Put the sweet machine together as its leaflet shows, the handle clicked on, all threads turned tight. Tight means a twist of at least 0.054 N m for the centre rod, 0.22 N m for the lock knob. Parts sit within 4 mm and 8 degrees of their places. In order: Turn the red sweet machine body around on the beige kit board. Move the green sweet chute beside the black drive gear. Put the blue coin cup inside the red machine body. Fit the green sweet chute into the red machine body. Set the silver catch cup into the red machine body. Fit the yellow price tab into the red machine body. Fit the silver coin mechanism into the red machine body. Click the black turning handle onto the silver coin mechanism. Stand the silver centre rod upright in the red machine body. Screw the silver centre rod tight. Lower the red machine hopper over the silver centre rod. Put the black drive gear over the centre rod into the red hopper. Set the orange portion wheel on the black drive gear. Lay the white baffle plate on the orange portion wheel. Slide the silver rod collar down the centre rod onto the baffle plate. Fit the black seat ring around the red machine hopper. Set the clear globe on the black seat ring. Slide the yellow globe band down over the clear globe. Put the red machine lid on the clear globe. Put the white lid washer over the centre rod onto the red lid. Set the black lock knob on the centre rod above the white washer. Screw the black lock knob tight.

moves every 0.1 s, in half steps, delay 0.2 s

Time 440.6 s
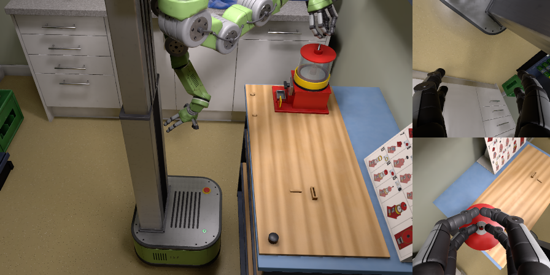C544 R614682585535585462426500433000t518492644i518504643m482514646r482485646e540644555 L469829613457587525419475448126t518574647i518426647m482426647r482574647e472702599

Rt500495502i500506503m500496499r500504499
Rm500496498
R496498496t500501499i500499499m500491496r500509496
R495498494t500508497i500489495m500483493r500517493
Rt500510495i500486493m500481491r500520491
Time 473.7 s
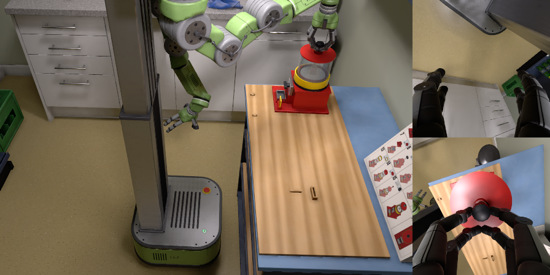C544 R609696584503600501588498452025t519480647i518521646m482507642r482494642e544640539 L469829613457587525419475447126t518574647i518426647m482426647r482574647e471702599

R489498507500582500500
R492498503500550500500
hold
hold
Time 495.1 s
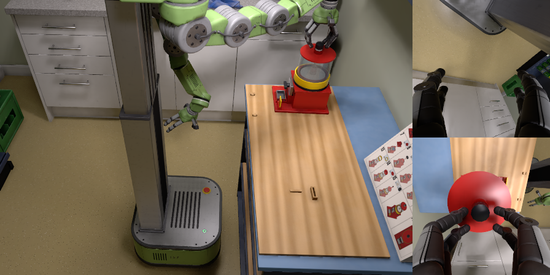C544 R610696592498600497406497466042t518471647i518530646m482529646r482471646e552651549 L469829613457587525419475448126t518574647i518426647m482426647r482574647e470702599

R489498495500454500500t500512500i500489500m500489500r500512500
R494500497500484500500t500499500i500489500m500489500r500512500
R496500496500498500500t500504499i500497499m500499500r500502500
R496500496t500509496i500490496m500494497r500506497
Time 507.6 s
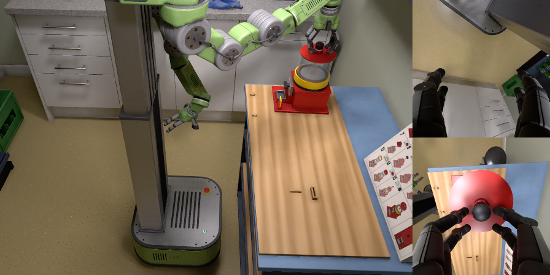C544 R612697583502600502600498501042t518471646i518529647m482529647r482471647e548654540 L469829613457587525419475447126t518574647i518426647m482426647r482574647e470702599

hold
Rt500502500i500497500m500497500r500503500
Rt500508500i500492500m500492500r500508500
Rt500511500i500488500m500488500r500512500
Rt500511500i500488500m500488500r500512500
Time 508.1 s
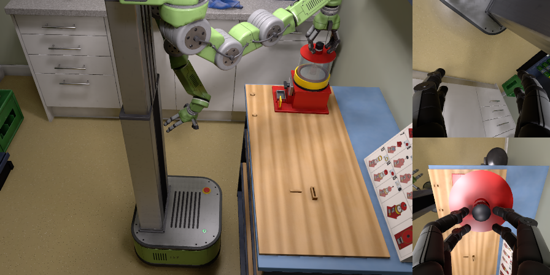C544 R612697583502600502600498501038t518473646i518527647m482527647r482473647e548654540 L469829613457587525419475448126t518574647i518426647m482426647r482574647e470702599

Rt500512500i500498500m500488500r500512500
Rt500506498i500490496m500493497r500507497
Rt500517492i500473487m500479489r500520489
Rt500526485i500457476m500468479r500531479
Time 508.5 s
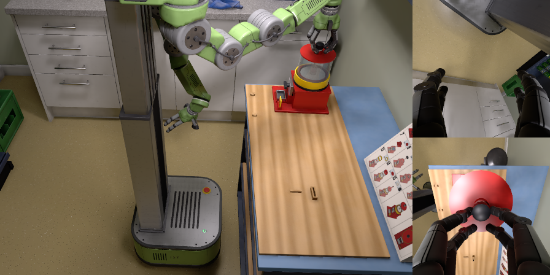C544 R612697583502600502600498501027t518481647i518523647m482512645r482488645e548654540 L469829613457587525419475448126t518574647i518426647m482426647r482574647e470702599

R498498498500504500500t500529484i500455474m500470480r500530480
R494498499502522500500t500531484i500455474m500473483r500527483
R490498499502546500500
R486496499500568500500e490498501
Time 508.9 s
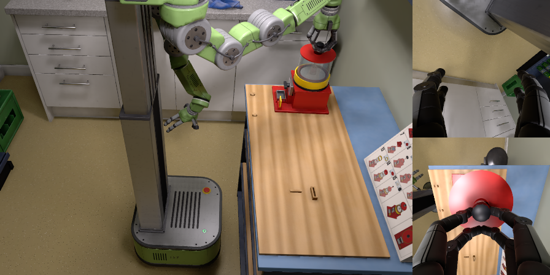C544 R611697583502600502600498491024t517481646i518521646m482505641r482495641e548654540 L469829613457587525419475447126t518574647i518426647m482426647r482574647e470702599

R484496505500582498500
R485496511500588498500
R487496513502588500500
R491498517502578500500
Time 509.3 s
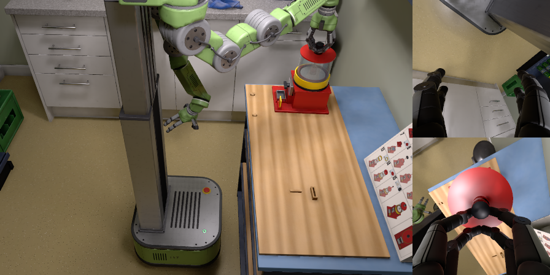C544 R608697582503600499579498439018t515482646i518516645m482505641r482495641e546652540 L469829613457587525419475448126t518574647i518426647m482426647r482574647e470702599

R500498518502562498500
R506496518502538498500i500463477m500473482
hold
Rt504528485i500461476m500472482r500529482
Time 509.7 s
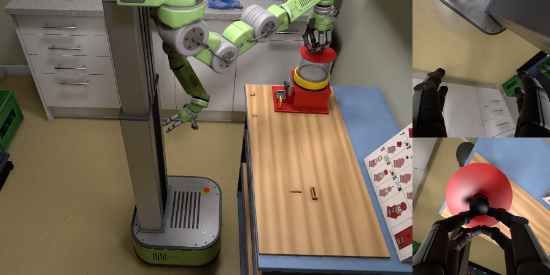C544 R606697583503600499552498415012t515486645i518514645m482505641r482495641e544650541 L468829613457587525419475447126t518574647i518426647m482426647r482574647e470702599

hold
Rt503519489i500470480m500470481r500530481
hold
Rt501516491i500474483m500470481r500529481
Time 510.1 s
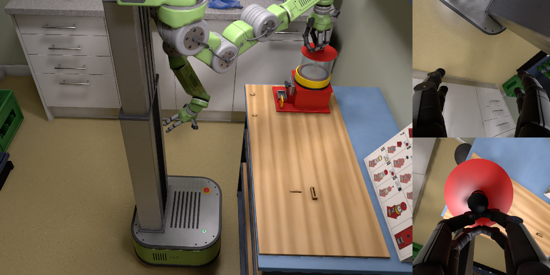C544 R606697583503600499552498414000t517497641i518502641m482505642r482496642e544649541 L468829613457587525419475447126t518574647i518426647m482426647r482574647e470702599

Rt501515492i500475485m500471482r500528483
Rt501514493i500476486m500473483r500527484
Rt501503498i500488494m500485492r500515492
Rt501485503i500510502m500508501r500492501
Rt501473505i500525505m500523504r500476504
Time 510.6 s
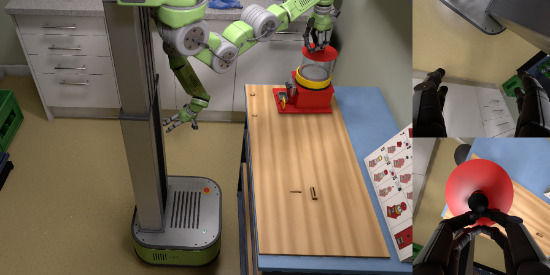C544 R606697583503600499551498414000t517497642i518504642m482505643r482495643e544649541 L468829613457587525419475447126t518574647i518426647m482426647r482574647e470702599

Rt501472504i500528504m500524503r500476503
Rt501473504i500527503r500481503
Rt501491501i500517500
Rt501500500i500507500
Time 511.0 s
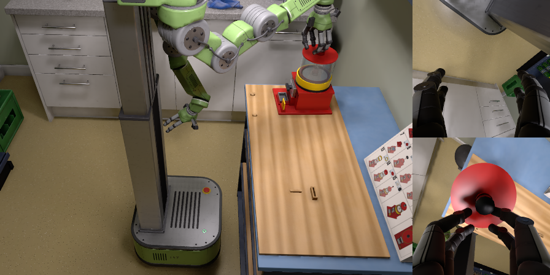C544 R607697585503600500551498414050t518467647i518533647m482528646r482472647e544649541 L469829613457587525419475447126t518574647i518426647m482426647r482574647e470702599

R498498496500500500500t501504500i500497500
Ri500493500
Rt500502500
Ri500496500
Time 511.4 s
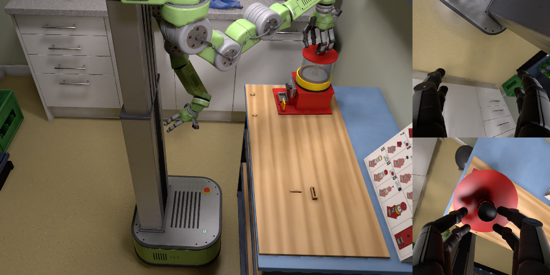C544 R608697585503600499551498414049t519469647i518534647m482530646r482471647e544649541 L469829613457587525419475447126t518574647i518426647m482426647r482574647e470702599

hold
hold
hold
hold
